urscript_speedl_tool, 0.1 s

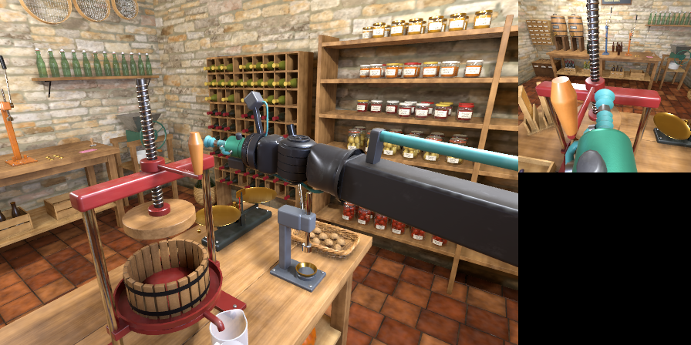R -106 125 582, -87 -7 49, 49 -25 84, 40. Camera 1403, -1 32 95, 100 2 0

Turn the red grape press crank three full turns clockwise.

speedl(in_tool([0.039, -0.090, -0.028, -0.02, 0.04, 0.01]), a=5)
rq_move(0)
